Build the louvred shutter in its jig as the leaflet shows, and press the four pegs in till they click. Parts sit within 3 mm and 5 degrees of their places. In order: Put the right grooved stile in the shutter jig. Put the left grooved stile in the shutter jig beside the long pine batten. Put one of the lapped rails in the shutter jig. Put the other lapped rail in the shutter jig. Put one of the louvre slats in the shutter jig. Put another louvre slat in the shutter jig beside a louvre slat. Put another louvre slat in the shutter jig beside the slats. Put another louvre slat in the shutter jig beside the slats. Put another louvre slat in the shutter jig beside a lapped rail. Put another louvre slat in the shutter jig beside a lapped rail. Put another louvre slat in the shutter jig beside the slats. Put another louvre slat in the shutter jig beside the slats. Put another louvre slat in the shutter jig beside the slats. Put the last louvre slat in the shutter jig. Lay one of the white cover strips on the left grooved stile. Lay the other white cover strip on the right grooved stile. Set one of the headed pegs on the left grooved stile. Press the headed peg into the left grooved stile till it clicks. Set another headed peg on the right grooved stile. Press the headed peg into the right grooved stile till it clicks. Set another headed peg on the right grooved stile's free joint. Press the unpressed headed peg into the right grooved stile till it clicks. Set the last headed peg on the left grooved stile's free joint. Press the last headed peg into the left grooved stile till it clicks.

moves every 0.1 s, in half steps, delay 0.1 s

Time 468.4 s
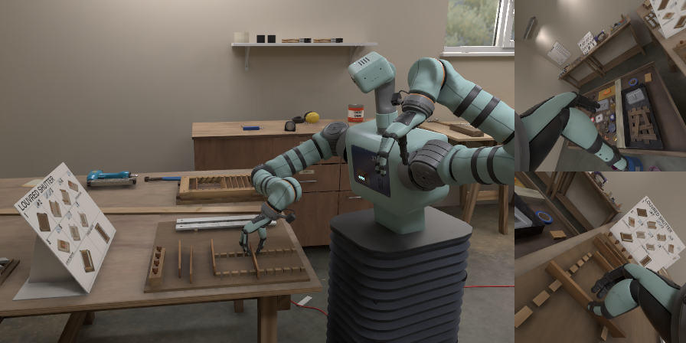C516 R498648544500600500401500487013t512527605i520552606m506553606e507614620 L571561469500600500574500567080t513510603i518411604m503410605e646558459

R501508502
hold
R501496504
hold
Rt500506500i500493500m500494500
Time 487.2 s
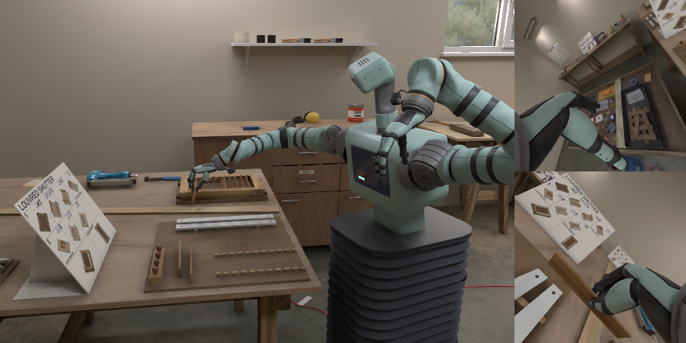C516 R442629639464593496408463488001t513532604i520546606m505546606e530593696 L571561469500600500574500567080t513510603i518411604m503410605e646558459

R505498631499502517500t501511496e565434538 Le500498500
R511500628498500515500e562464530 Le500498500
R515502629497500513500e565500532 Le498498501
R519502634498502515500e568524529
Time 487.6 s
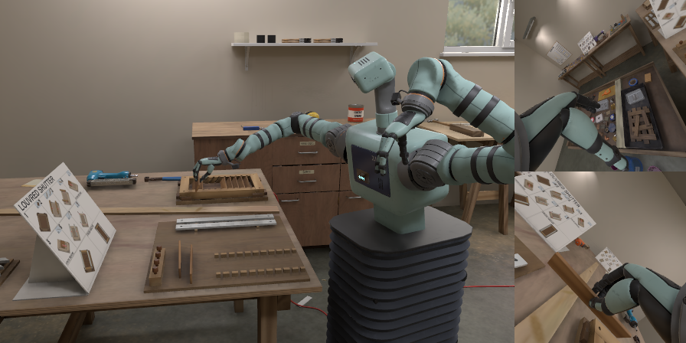C516 R443629668452588494413452488001t512532604i520546606m505546606e545579705 L571561469500600500574500567080t513510603i518411604m503410605e646558459

R523500637498502515500e568536527 Le501496502
R529500635498502515500e564540520
R531502633499504517500
R529506625500504515500
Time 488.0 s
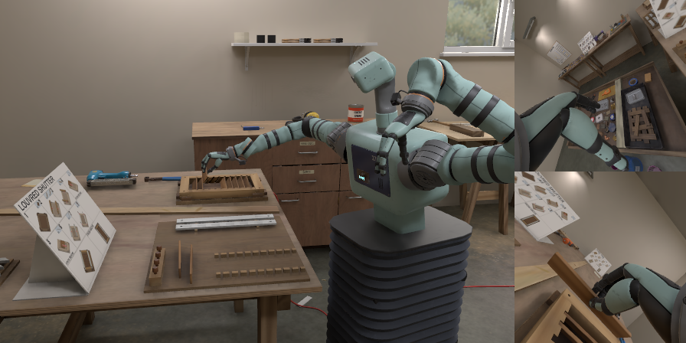C516 R447628697443582493419442489001t512532604i520546606m505546606e559585711 L571561469500600500574500567080t513510603i518411604m503410605e646557459

R523524597499502511500
R518540566498502509500
R511544532e507554494
R505536511
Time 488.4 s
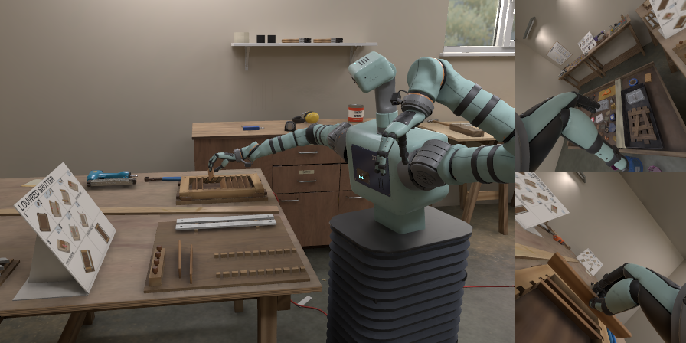C516 R451635716437577493424436491001t512532604i520546606m505546606e565593711 L571561469500600500574500567080t513510603i518411604m503410605e646557459

R502518501
R502504499
hold
hold
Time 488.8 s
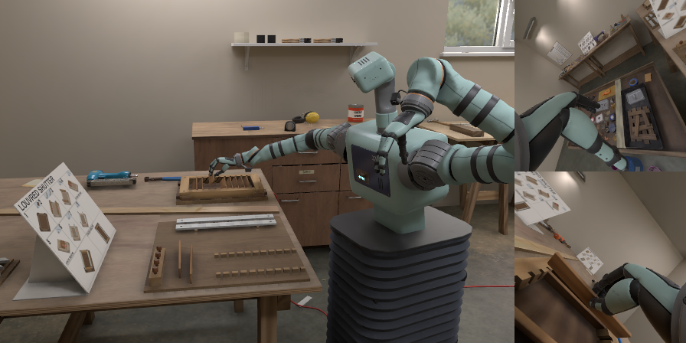C516 R451639717437577493424436491001t512532604i520546606m505546606e565598710 L571561469500600500574500567080t513510603i518411604m503410605e646557459

hold
hold
R503494497
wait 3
R499504498499500504500
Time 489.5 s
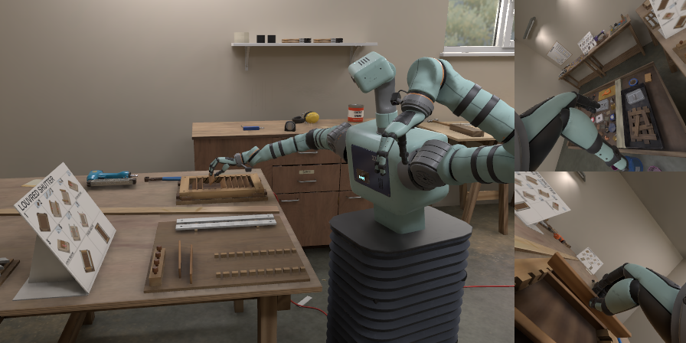C516 R452639716437577494423436491001t512532604i520546606m505546606e565598711 L571561469500600500574500567080t513510603i518411604m503410605e646557459

R497510497498500507500
R498512499
R500510500
R501506502
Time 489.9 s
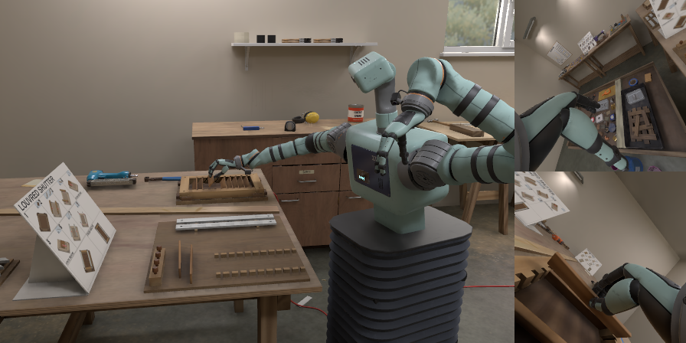C516 R451641716434575493425434492001t512532604i520546606m505546606e564602709 L571561469500600500574500567080t513510603i518411604m503410605e646557459

R501500504
R502498501504500501500
R504500499506500500500
R503502497504500501500
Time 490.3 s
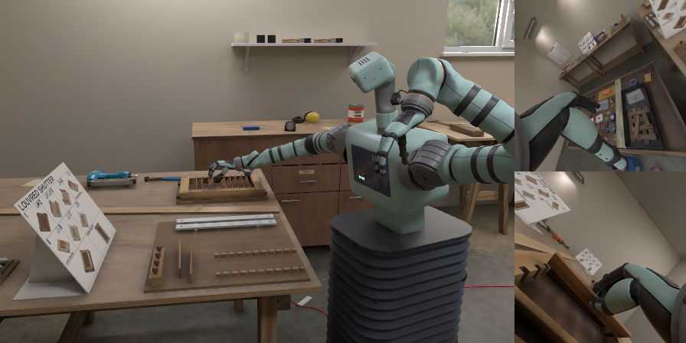C516 R450643717434575494425434491001t512532604i520546606m505546606e564603709 L571561469500600500574500567080t513510603i518411604m503410605e646557459

R501502498504500501500
R497504497
R493508498
R489512497
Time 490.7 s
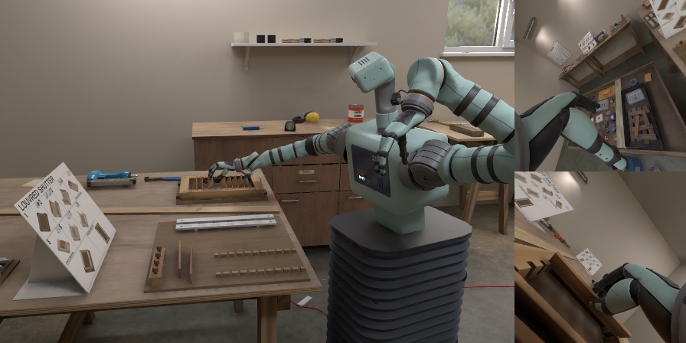C516 R450644716434575496426434489001t512532604i520546606m505546606e564605709 L571561469500600500574500567080t513510603i518411604m503410605e646557459

R487514497
R487514497
R489514497
R493508498
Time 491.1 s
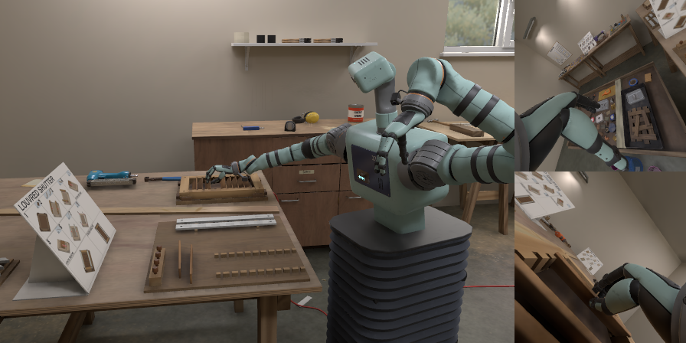C516 R447648716434575496426434489001t512532604i520546606m505546606e560608707 L571561469500600500574500567080t513510603i518411604m503410605e646557459

hold
hold
hold
Rt500506498i499497499m500497499
Rt499500500i500499500m500499500
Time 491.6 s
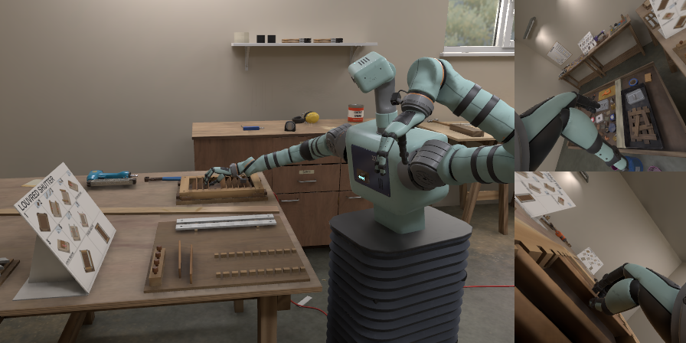C516 R446650716434575496426434489001t512532604i520546606m505546606e558609706 L571561469500600500574500567080t513510603i518411604m503410605e646557459

Rt500499500i500501500m500501500
Rt500499500i500502500m500502500
Rt500498500i500503500m500503500
Rt500498500i500503500m500503500
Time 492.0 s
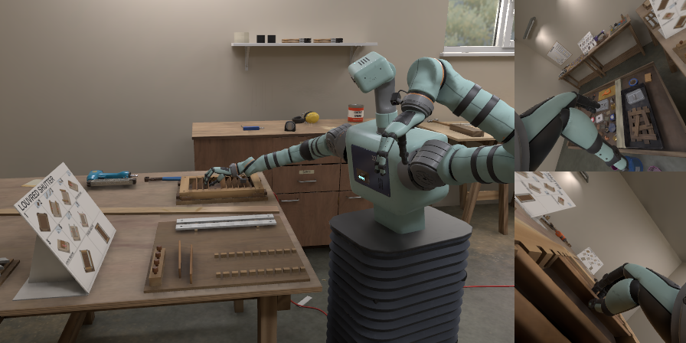C516 R446650716434575496426434489005t512530605i520548606m505548606e558609706 L571561469500600500574500567080t513510603i518411604m503410605e646557459

Rt501496500i500505500m500505500
Ri500503500
hold
Rt500499500m500500499
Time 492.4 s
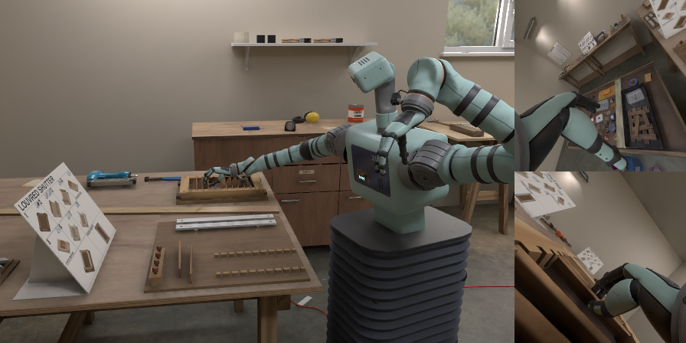C516 R446650716434575496426434489013t513527605i520552606m505552606e558609706 L571561469500600500574500567080t513510603i518411604m503410605e646557459

R508490500
R517478501
R521460502
R519440501
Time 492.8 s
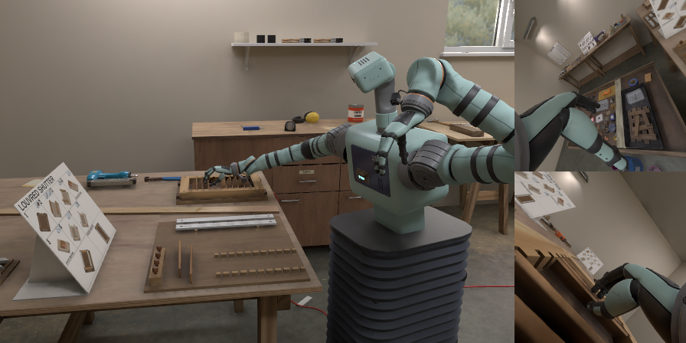C516 R447648716434575496426434489014t513526605i520552606m505552605e560607707 L571561469500600500574500567080t513510603i518411604m503410605e646557459

R512424484
R506414455499500496500
R502430418499500490500
R501466385501498487500
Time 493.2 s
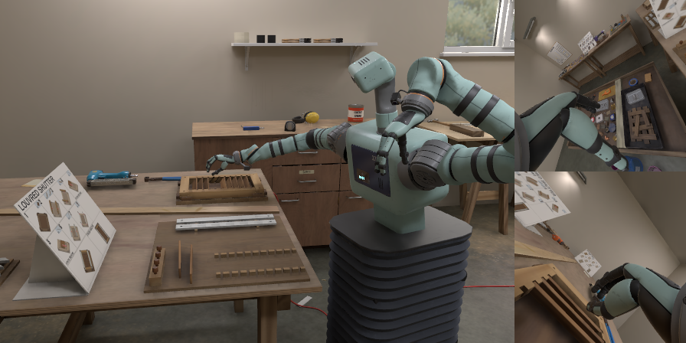C516 R450635714435575496425435489014t513526605i520552606m505552605e565595711 L571561469500600500574500567080t513510603i518411604m503410605e646557459

R501490369502498485500
R500496367501500483500
R502494365500500484500e447468488
R502494365500498484500e433466481
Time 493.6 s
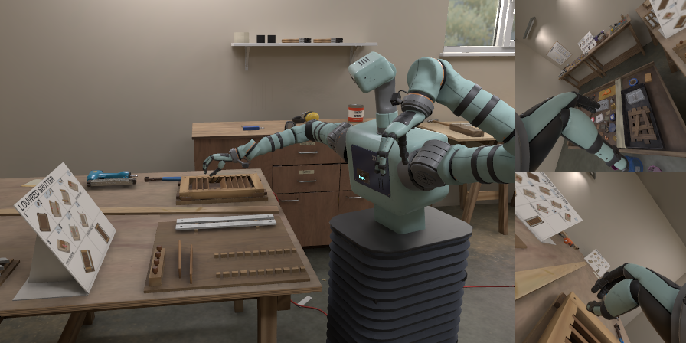C516 R450629684444583497418444489014t513526605i520552606m505552605e561588711 L571561469500600500574500567080t513510603i518411604m503410605e646557459

R501496369502498485500e424464473
R502496373502498485500e421470468
R503494377500500484500e423506463 Le499502498
R503492375500500484500
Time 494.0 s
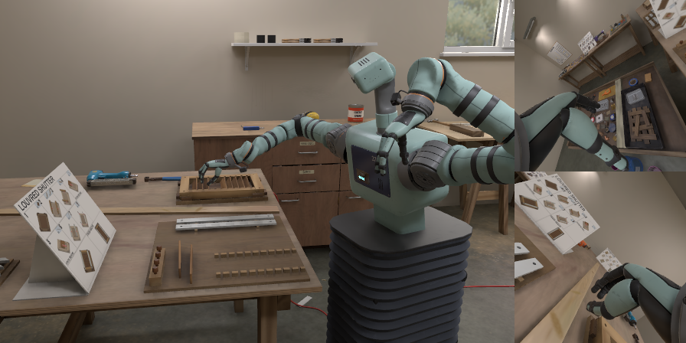C516 R450629655454589497412454488014t513526605i520552606m505552605e545582705 L571561469500600500574500567080t513510603i518411604m503410605e646558459

R500494367500498484500
R502494365500498484500
R502492365502498485500
R499492363502498485500
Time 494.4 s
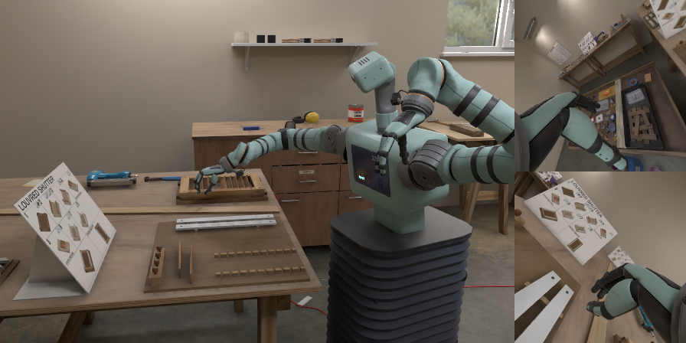C516 R450629626466594498407466488014t513526605i520552606m505552605e528597693 L571561469500600500574500567080t513510603i518411604m503410605e646558459

R499492363500498485500
R502494366500500485500
R503494368500500485500
R503494368500500485500
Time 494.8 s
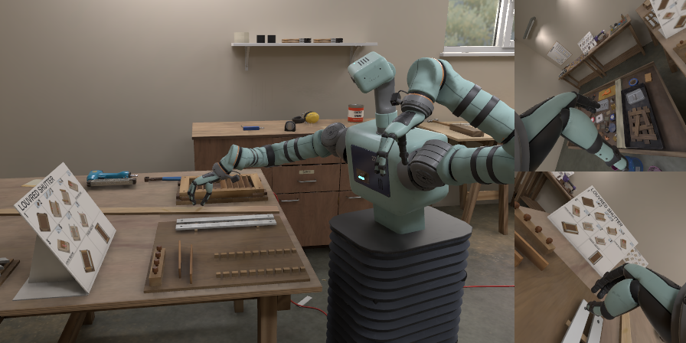C516 R450629596478598499403478487014t513526605i520552606m505552605e510607667 L571561469500600500574500567080t513510603i518411604m503410605e646558459

R501496369500500485500
R499496369500500485500e475484366
R500500371500500485500e486476369
R502510379498500486500e501478375
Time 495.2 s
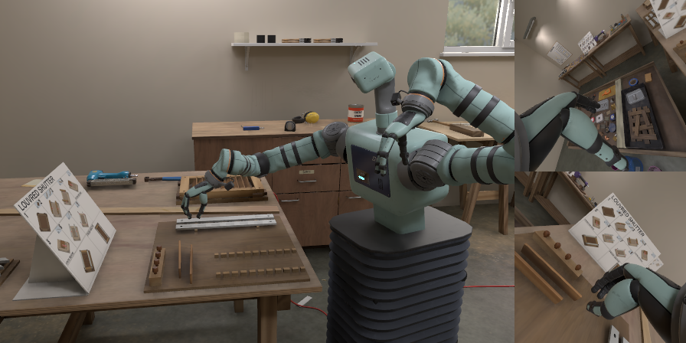C516 R451629565491600500401491487014t513526605i520552606m505552605e502607637 L571561469500600500574500567080t513510603i518411604m503410605e646558459

R502530402499500488500
R500554440498500494500
R499564473498500499500
R498556494
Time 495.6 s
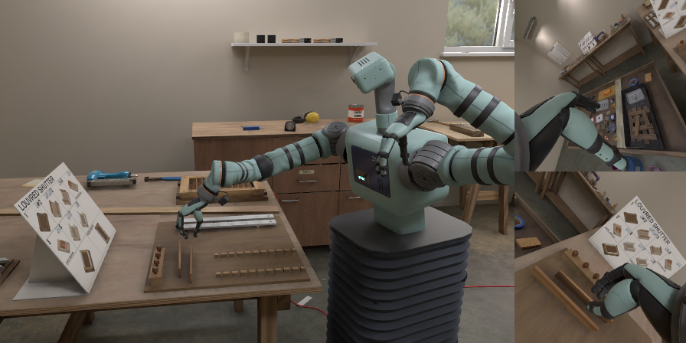C516 R451634544500600501401500487014t513526605i520552606m505552605e504604614 L571562468500600500574500567080t513510603i518411604m503410605e646558459

R499536504
R499514504
hold
hold
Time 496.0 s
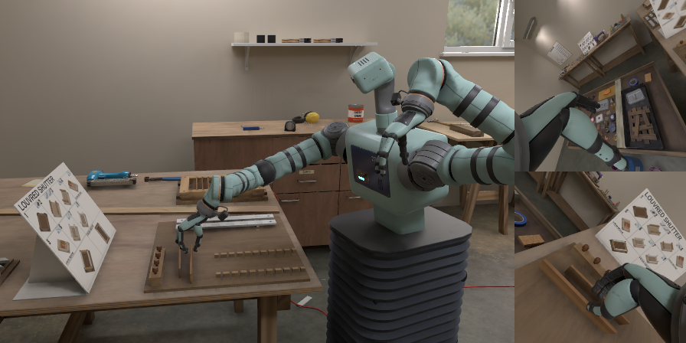C516 R451645542500600501401500487014t513526605i520552606m505552605e506607613 L571561469500600500574500567080t513510603i518411604m503410605e646558459

hold
hold
hold
R502498506
R502498508
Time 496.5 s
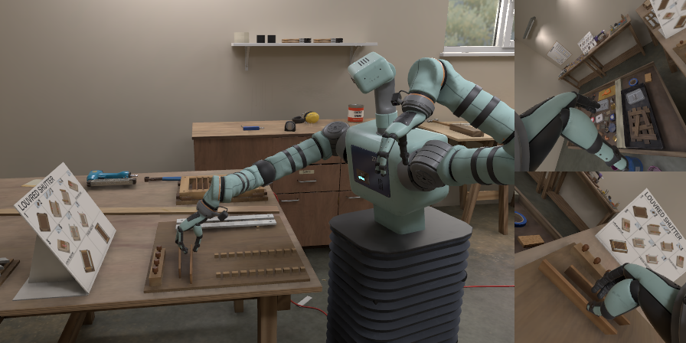C516 R451645542500600500401500487014t513526605i520552606m505552605e506607613 L571561469500600500574500567080t513510603i518411604m503410605e646558459

hold
R501496502
R501496502
hold
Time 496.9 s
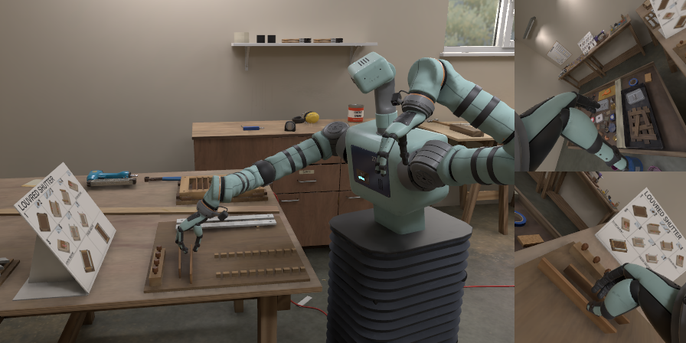C516 R451645543500600500401500487014t513526605i520552606m505552605e506608614 L571561469500600500574500567080t513510603i518411604m503410605e646558459

R503508503
R505520503
R503526503
R501526504
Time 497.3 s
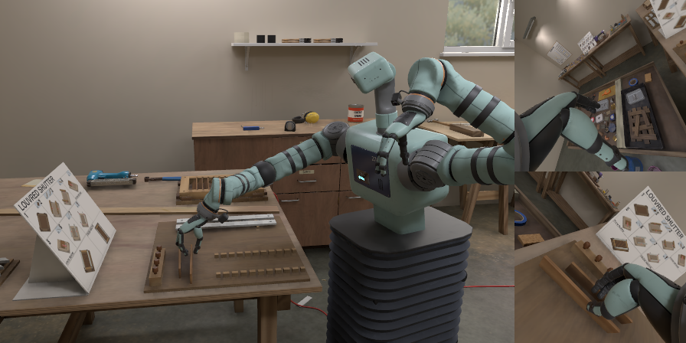C516 R451647543500600500401500487014t513526605i520552606m505552605e506609614 L571561469500600500574500567080t513510603i518411604m503410605e646558459

R501516504
hold
hold
hold
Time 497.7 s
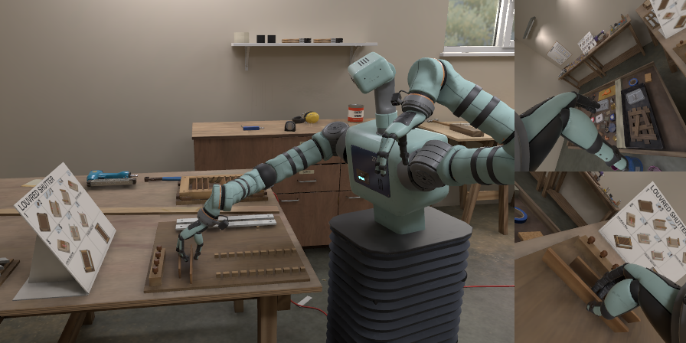C516 R451652543500600501401500487014t513526605i520552606m505552605e507610614 L571561469500600500574500567080t513510603i518411604m503410605e646558459

hold
R502496501
hold
R502496501
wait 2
Rt500502500i500497500m500499500
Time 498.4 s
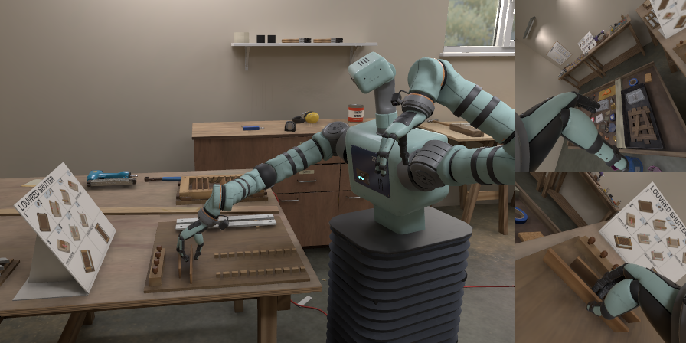C516 R451651542500600500401500487014t513526605i520552606m505552605e507610614 L571561469500600500574500567080t513510603i518411604m503410605e646558459

Rt500506500i500493500m500495500
hold
Rt500505500i500492499m500495500
Rt500504500i499495499m500495500
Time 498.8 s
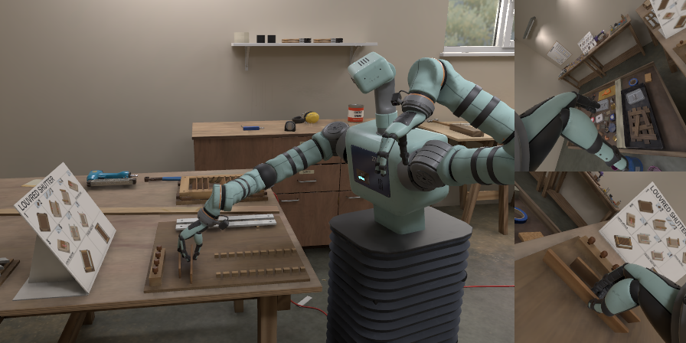C516 R451651542500600500401500487005t513530605i521547606m505548605e507610614 L571561469500600500574500567080t513510603i518411604m503410605e646558459

Rt500500499i499498499m500495500
Rt500504499i499497499m500499500
Rt501509497i499495498m500499498
Rt501514496i499494498m500497498
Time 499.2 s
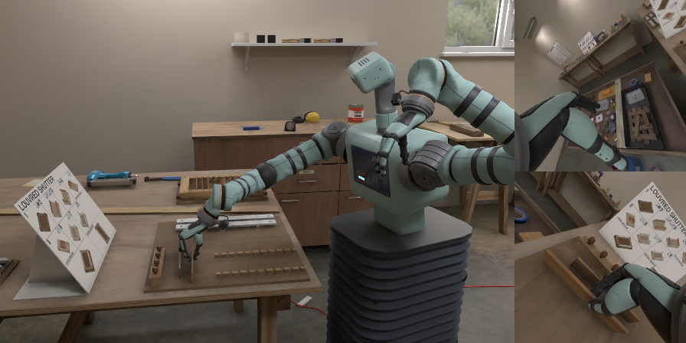C516 R451651542500600500401500487003t513529605i520545606m505545606e507610614 L571561469500600500574500567080t513510603i518411604m503410605e646558459

Rt501516495i498492497m500495497
Rt502514495
R501486504
R501472502m499493496
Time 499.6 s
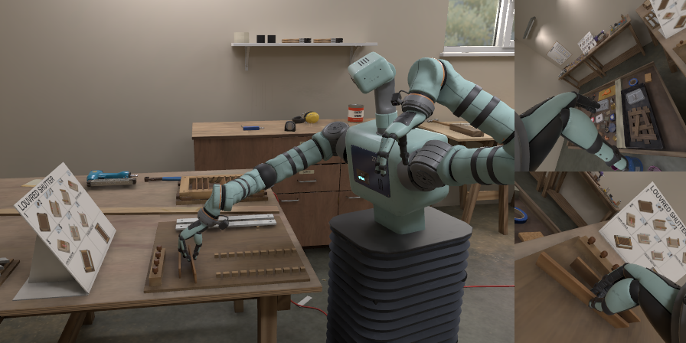C516 R451651542500600500401500487001t512532605i521545606m506546605e507610614 L571561469500600500574500567080t513510603i518411604m503410605e646558459

R502458501
R503446503
R501432504e489468499
R501420504e488460495
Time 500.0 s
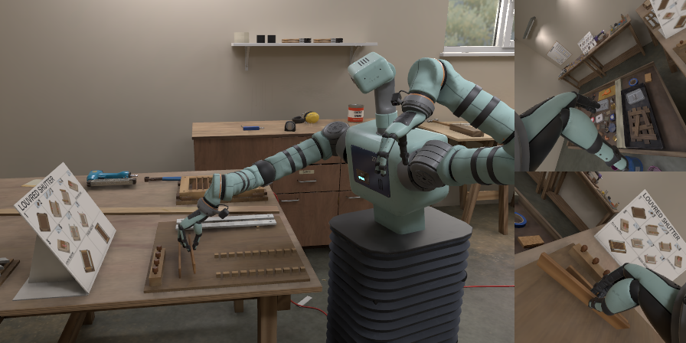C516 R451641542500600500401500487001t512531605i521544606m506546605e506608614 L571561469500600500574500567080t513510603i518411604m503410605e646558459

R502432501
R502454501
R501474502
R501490504
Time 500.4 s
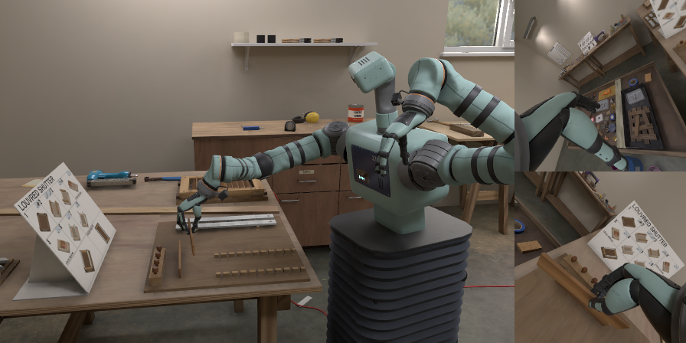C516 R451629542500600500401500487001t512531605i521544606m506546605e504601613 L572561469500600500574500567080t513510603i518411604m503410605e646558459

R501496504
hold
hold
R498496515499500502500
R495498533
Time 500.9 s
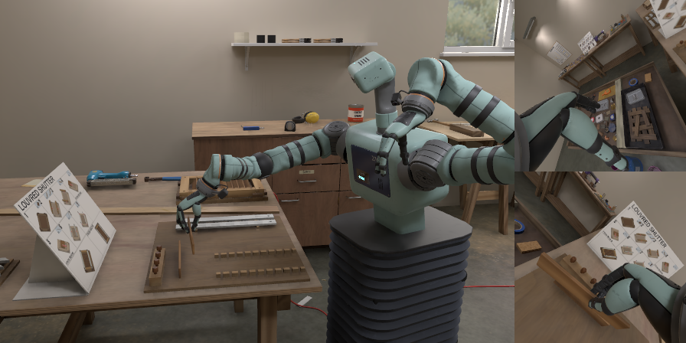C516 R451629542500600500401500487001t512531605i521544606m506546605e504601613 L571561469500600500574500567080t513510603i518411604m503410605e646558459

R489498563497502505500
R478496593496502509500
R472496616495502512500
R472498624495502512500e501512616
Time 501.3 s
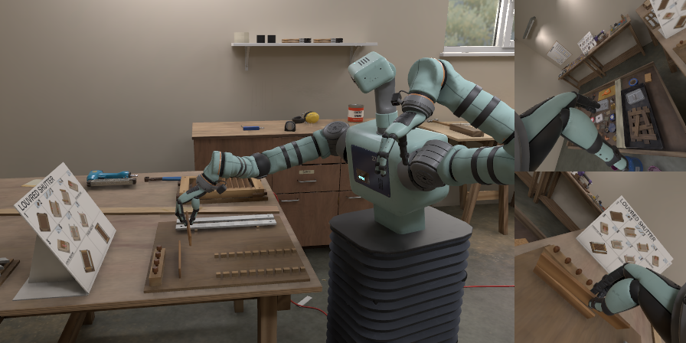C516 R447629558494600498401494488001t512531605i521544606m506546605e502604626 L571561469500600501574499567080t513510603i518411604m503410605e646558459

R473498628497502513500
R476498631497504513500
R482496630496504514500
R485498631496502514500
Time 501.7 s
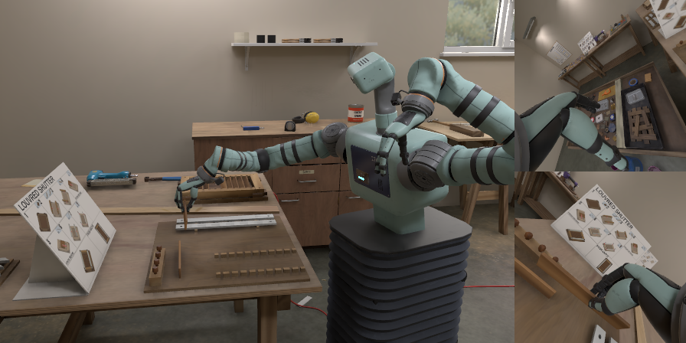C516 R441629587483598495402483491001t512531605i521544606m506546605e504607653 L571561469500600501574500567080t513510603i518411604m503410605e646558459

R489498632497502511500
R493498633497502511500
R499498631496502514500e561468599
R503498630496504514500e567458591
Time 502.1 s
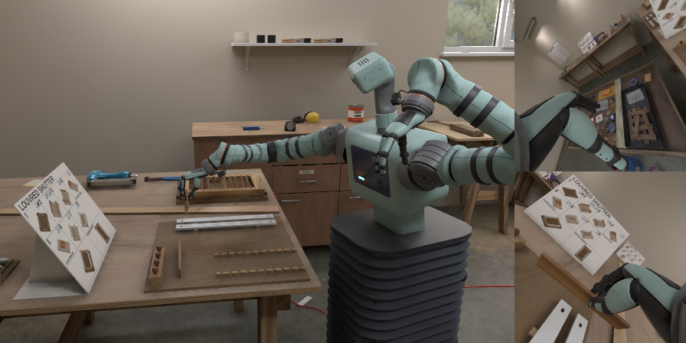C516 R438629616473596492404473492001t512531605i521544606m506546605e515604678 L571561469500600500574500567080t513510603i518411604m503410605e646558459

R505498629497504513500
R509498630497502513500
R516500631497502513500
R519498630497502513500
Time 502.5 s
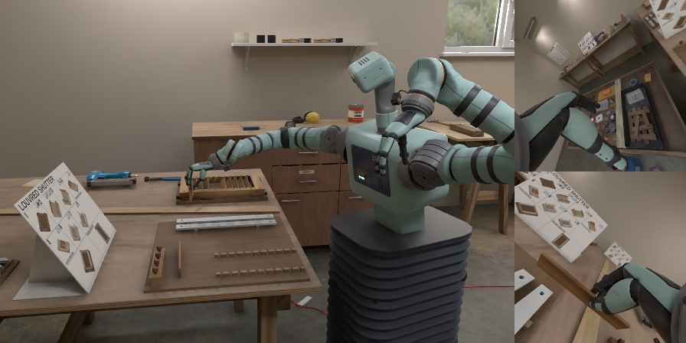C516 R439629645463592490407463495001t512531605i521544606m506546605e532593697 L571561469500600500574500567080t513510603i518411604m503410605e646558459

R523500627497502513500
R527502625497502513500
R531502626497502511500
R534500630497502511500
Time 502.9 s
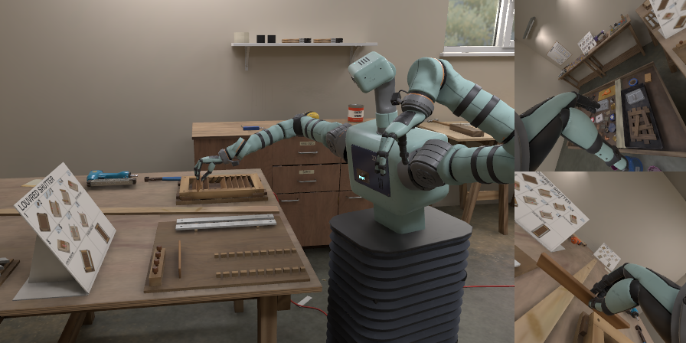C516 R444629672454588488412453496001t512531605i521544606m506546605e548582707 L571561469500600500574500567080t513510603i518411604m503410605e646558459

R536500629497502513500
R540502630497504513500
R542502627497504513500
R542504621497504513500t503514495m499494497
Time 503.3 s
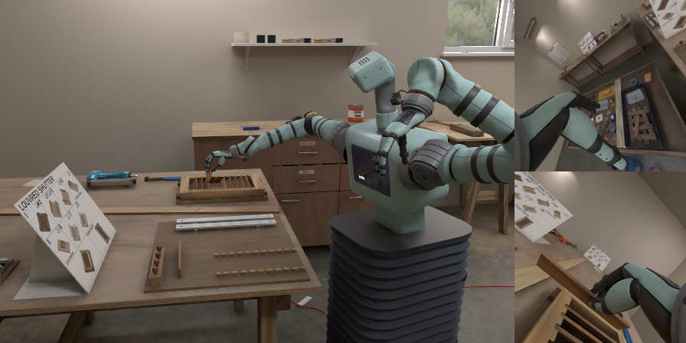C516 R451629700446583487416445498001t512531605i521544606m506546605e562582711 L571561469500600500574500567080t513510603i518411604m503410605e646558459

R536520598499502511500
R525538568500502506500
R513542538499502504500
R506538515
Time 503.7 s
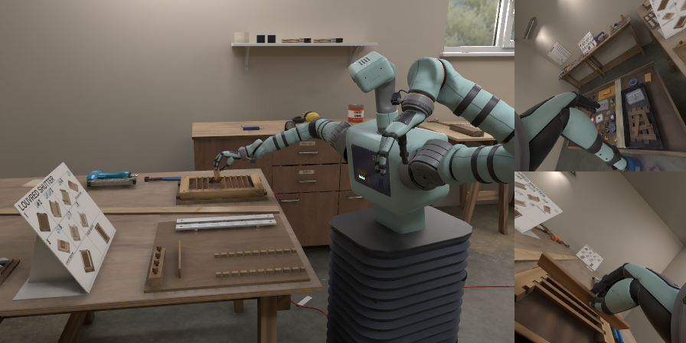C516 R457634719440579486420440499001t513531605i521544606m505546605e568586712 L571561469500600500574500567080t513510603i518411604m503410605e646557459

R505522503
R504504499
hold
hold
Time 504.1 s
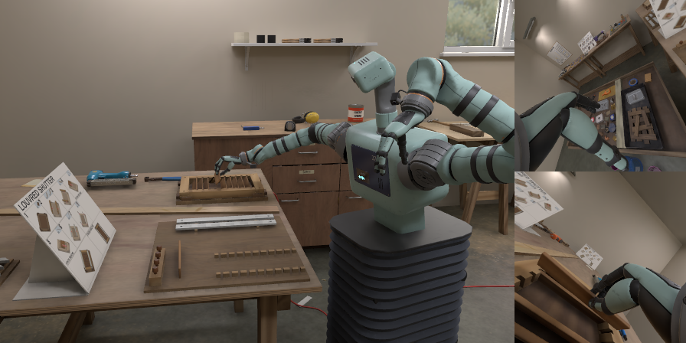C516 R458639720440579486421439500001t513531605i521545606m505546605e567591712 L571561469500600500574500567080t513510603i518411604m503410605e646557459

hold
hold
R501496498
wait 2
R499504498
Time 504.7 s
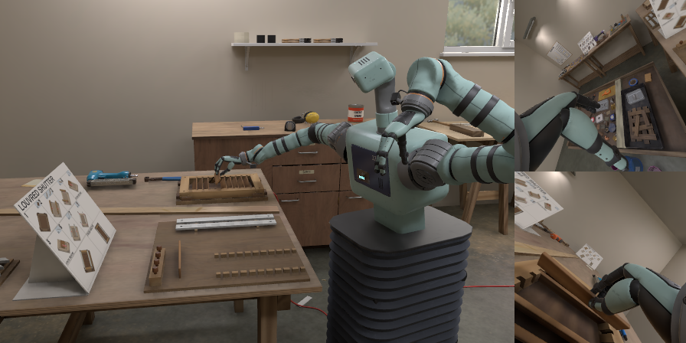C516 R458639720440579487421439500001t513531605i521545606m505546605e567591712 L571561469500600500574500567080t513510603i518411604m503410605e646557459

R495510497501500502500
R498512499
R500510500
R501504502
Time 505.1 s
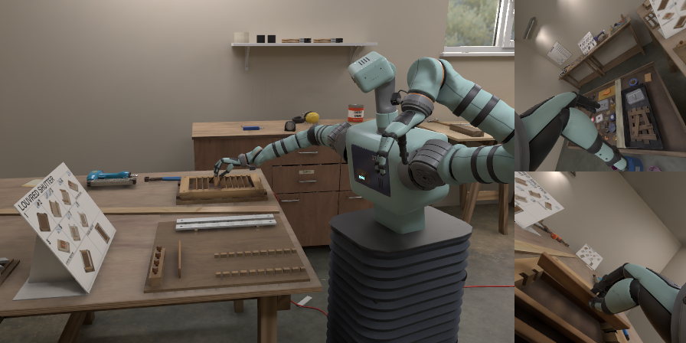C516 R457641720439578487421439500001t513531605i521545606m505546605e567594712 L571561469500600500574500567080t513510603i518411604m503410605e646557459

R501500504
R502498501502500501500
R502500499504500501500
R501502498506500500500
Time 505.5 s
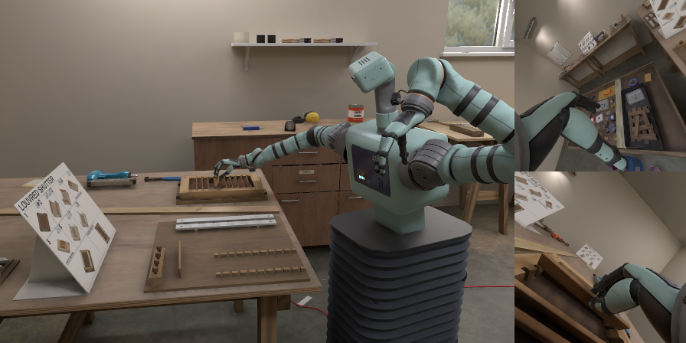C516 R456643720439578487421438499001t513531605i521545606m505546605e566595711 L571561469500600500574500567080t513510603i518411604m503410605e646557459

R501502498
R499504498
R495506497
R489510497
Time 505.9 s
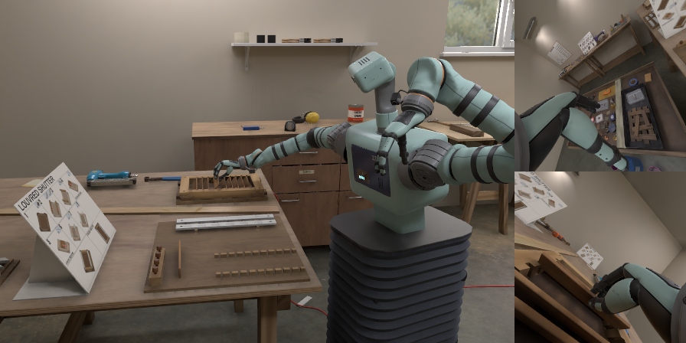C516 R456644720439578489421438498001t513531605i521545606m505546605e566597711 L571561469500600500574500567080t513510603i518411604m503410605e646557459

R487516497
R487516497
R487514497
R493508498
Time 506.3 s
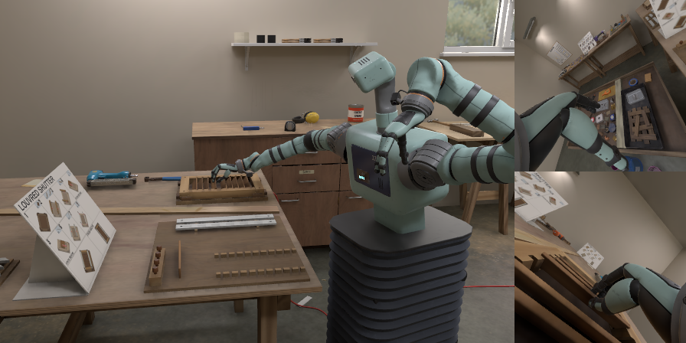C516 R453648719439578489421438498001t513531605i521545606m505546605e562600710 L571561469500600500574500567080t513510603i518411604m503410605e646557459

hold
hold
hold
Rt501507498i499497499m500497499
Rt501500500i500499500m500499500
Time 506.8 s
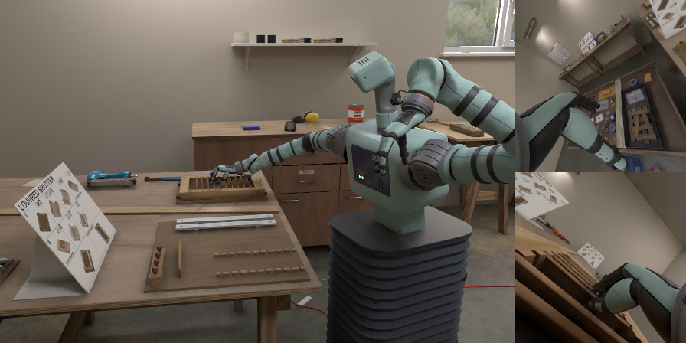C516 R452649719439578489421438498001t513531605i521545606m505546605e561601709 L571561469500600500574500567080t513510603i518411604m503410605e646557459

Rt500499500i500501500m500501500
Rt500499500i500502500m500502500
Rt500498500i500502500m500502500
Rt500498500i500503500m500503500
Rt500496500i500506500m500505500
